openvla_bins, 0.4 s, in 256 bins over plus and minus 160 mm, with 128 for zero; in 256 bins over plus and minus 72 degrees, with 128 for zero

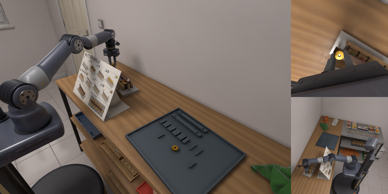R -255 -258 1303, 1 82 57, 97 12 -19, 27. Base. Camera 649, 0 -82 -57

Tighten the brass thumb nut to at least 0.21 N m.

128 128 128 128 82 97 86 128 128 128
